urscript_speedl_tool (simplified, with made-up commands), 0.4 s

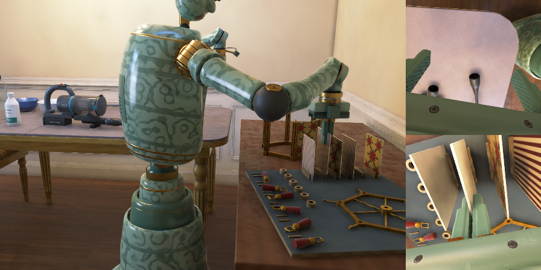R 386 299 1101, 0 100 -1, 100 0 8, 1. L 81 194 1824, 1 100 0, -28 0 -96, 110. Base. Camera 435, 0 25 97, 100 -1 0

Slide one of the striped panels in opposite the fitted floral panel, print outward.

right: speedl(in_tool([0.007, 0.000, -0.245, 0.00, 0.00, 0.00]), a=5)
right: rq_move(254)
left: speedl(in_tool([0.000, 0.000, 0.000, 0.00, 0.00, 0.00]), a=5)
left: rq_move(0)
set_base([0.000, 0.000, 0.000])
